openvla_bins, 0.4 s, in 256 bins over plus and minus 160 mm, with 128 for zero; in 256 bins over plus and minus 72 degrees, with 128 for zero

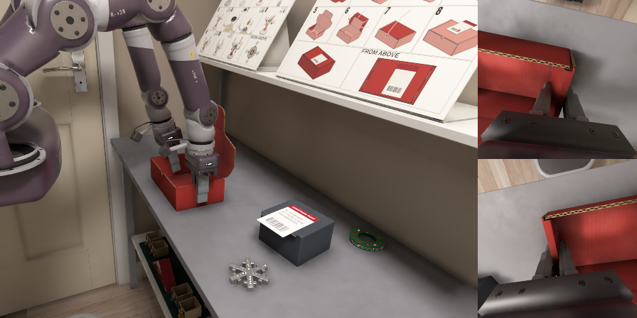R -101 96 880, -5 93 36, -50 -33 80, 13. L -202 21 1045, 15 89 43, -49 -31 82, 26. Base. Camera 454, 7 -93 -37

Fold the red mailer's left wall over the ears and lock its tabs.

128 128 128 128 128 128 0 132 128 132 142 136 109 70 128 128 128
